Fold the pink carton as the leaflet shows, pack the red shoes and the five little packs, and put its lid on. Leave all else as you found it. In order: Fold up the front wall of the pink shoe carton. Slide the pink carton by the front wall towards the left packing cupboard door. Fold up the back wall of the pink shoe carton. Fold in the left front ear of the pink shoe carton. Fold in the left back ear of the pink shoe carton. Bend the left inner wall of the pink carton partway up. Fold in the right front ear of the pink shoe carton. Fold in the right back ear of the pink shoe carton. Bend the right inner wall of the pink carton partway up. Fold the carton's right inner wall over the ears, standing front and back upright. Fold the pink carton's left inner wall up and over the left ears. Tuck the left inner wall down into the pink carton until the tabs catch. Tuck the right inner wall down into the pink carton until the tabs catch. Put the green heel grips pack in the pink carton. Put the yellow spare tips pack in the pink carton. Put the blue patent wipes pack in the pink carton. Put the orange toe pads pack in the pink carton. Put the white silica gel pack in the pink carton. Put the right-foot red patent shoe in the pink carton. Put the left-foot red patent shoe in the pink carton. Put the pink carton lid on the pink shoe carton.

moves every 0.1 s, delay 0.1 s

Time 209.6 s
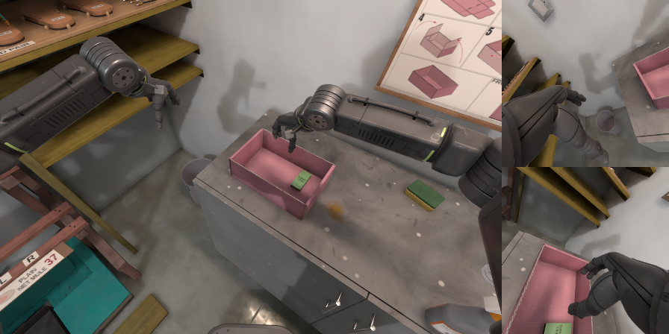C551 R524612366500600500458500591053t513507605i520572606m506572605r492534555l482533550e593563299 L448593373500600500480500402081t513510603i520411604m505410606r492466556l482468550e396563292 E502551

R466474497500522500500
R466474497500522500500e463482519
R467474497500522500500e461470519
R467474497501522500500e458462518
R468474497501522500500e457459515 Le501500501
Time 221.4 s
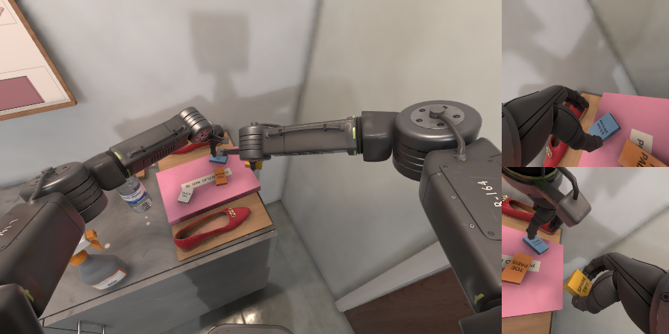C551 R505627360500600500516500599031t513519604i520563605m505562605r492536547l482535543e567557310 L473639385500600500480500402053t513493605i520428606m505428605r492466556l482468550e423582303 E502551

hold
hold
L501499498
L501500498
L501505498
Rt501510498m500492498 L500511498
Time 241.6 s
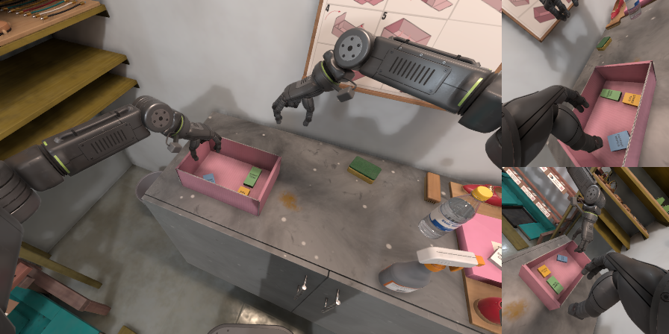C551 R527592365500600500403500525053t512506604i520572606m505572605r492534556l482533550e593546300 L469622365500600500418500442053t513494604i520428606m505428605r492466555l482467550e403572295 E502551

L505487497500478500500
L505487497500478500500
L506487497500478500500
L506487497500478499500
L506487497500478500500
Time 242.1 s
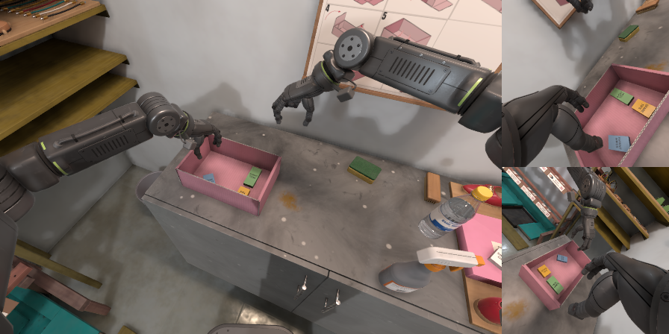C551 R527592365500600500403500525053t512506604i520572606m505572605r492534556l482533550e593546300 L471617364499600500438499421053t513494604i520428606m505428605r492466555l482467550e401570295 E502551

L506487497501478500500
L506487496501479500500
L506487496501479500500
L506487496500479500500
L507487497500478500500e512496510
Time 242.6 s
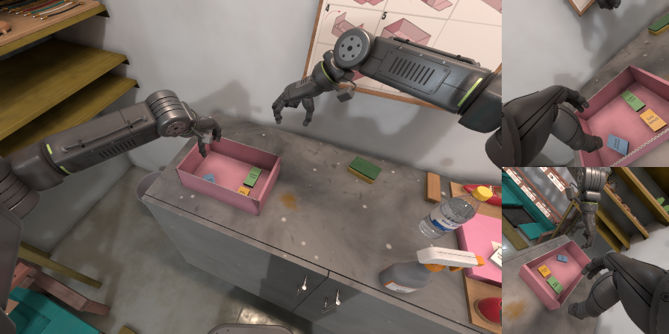C551 R527592365500600500403500525053t512506604i520572606m505572605r492534556l482533550e593546300 L473613363500600500463500407053t513494604i520428606m505428605r492466555l482467550e403570296 E502551

L507487497500478500500e512491512
L507487497500478500500e512486513
L506486497500478500500e513483514
L506486497500479500500e513480514
L506487496500479500500e515476515
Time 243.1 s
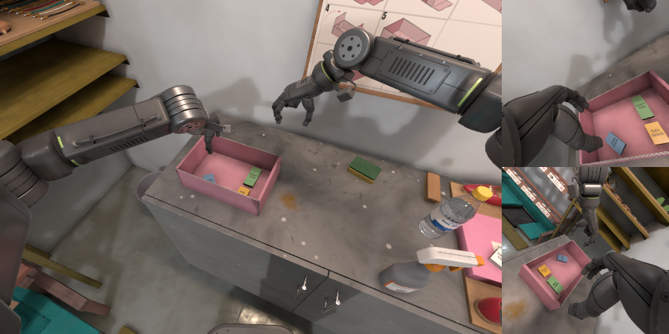C551 R527592365500600500403500525053t512506604i520572606m505572605r492534556l482533550e593546300 L476608362500600500492500400053t513494604i520428606m505428605r492466555l482467550e407567300 E502551

L506487496500479500500e515463516
L507487496500479500500e518451517
L506487497500478501500
L505487497500478501500e526443514
L504486497500478501500e528444511
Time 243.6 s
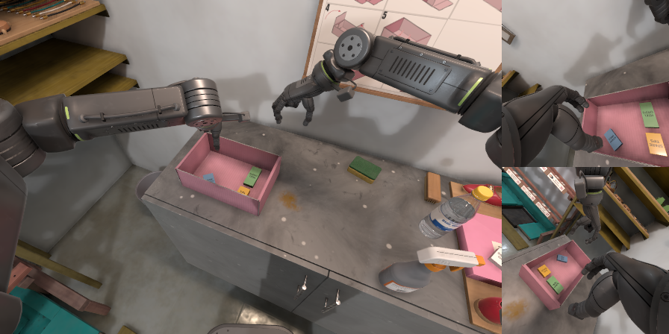C551 R527592365500600500403500525053t512506604i520572606m505572605r492534556l482533550e593546300 L479603361500600500520500402053t513494604i520428606m505428605r492466555l482467550e413553306 E502551

L504486497500478500500e532446509
L504486497500478500500e533451506
L505486497500478500500e534457504
L505486497500478500500e535461502
L505486497500478500500e536464500
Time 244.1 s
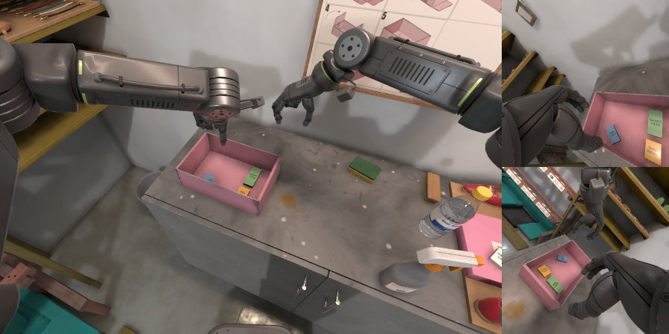C551 R527592365500600500403500525053t512506604i520572606m505572605r492534556l482533550e593546300 L481599360500600500547500412053t513494604i520428606m505428605r492466555l482467550e424533309 E502551

L505486497500478500500e536468499
L505486496500479501500e536470497
L505487496500481501500e534475497
L504489497500483500500e530479496
L503492498500487500500e523487497
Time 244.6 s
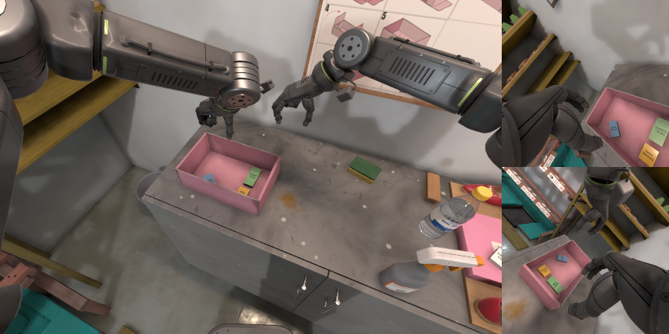C551 R527592365500600500403500525053t512506604i520572606m505572605r492534556l482533550e593546300 L483594359500600500570500428053t513494604i520428606m505428605r492466555l482467550e437520308 E502551

L502494498500491500500e516492498
hold
hold
L499499499500499500500
hold
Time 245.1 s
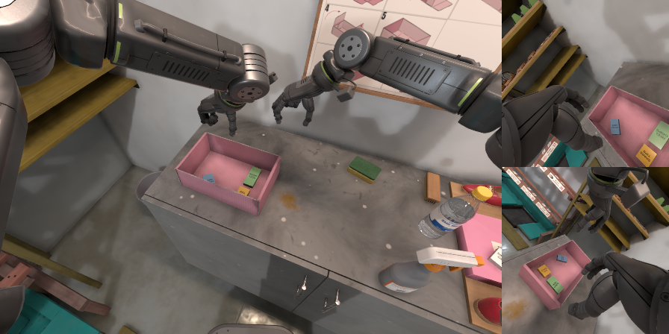C551 R527592365500600500403500525053t512506604i520572606m505572605r492534556l482533550e593546300 L483592359500600500576500436053t513494604i520428606m505428605r492466555l482467550e443516307 E502551

hold
hold
hold
hold
R498499499
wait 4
B498497500
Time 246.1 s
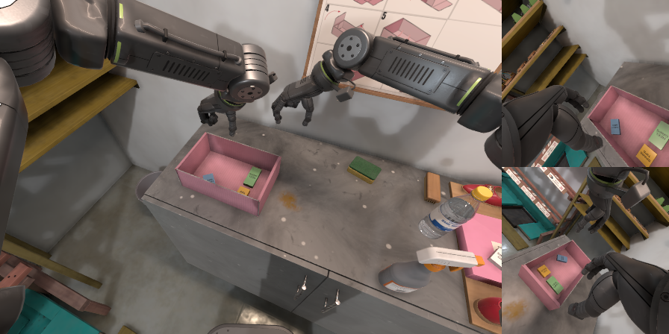C551 R527592365500600500403500525053t512506604i520572606m505572605r492534556l482533550e593546301 L483592359500600499577500436053t513494604i520428606m505428605r492466555l482467550e443516307 E502551

B494490498
B487479496
B480468494
L505497495 B474458493
B469451492
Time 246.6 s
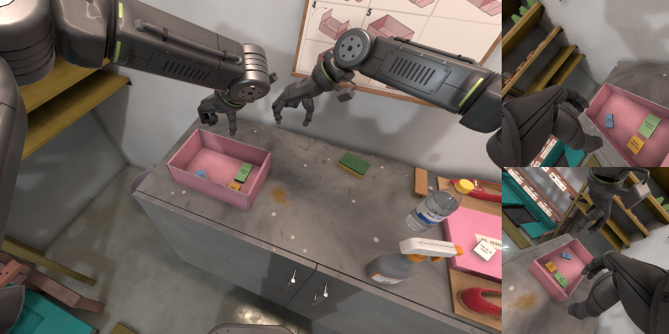C551 R528592364501600500403501525053t512506604i520572606m505572605r492534556l482533550e593546301 L484592358500600499577499436053t513494604i520428606m505428605r492466555l482467550e442516307 E502551

B466446491
B466445490
B467446491
B468449491
B472455492
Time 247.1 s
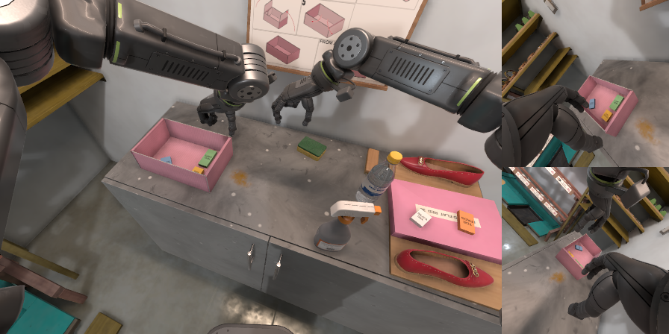C551 R527592365500600500403500525053t512506604i520572606m505572605r492534556l482533550e589546303 L483592359500600500577500436053t513494604i520428606m505428605r492466555l482467550e439516309 E502551

B477463493
B483473496
B490484498
B496493499
B499493497
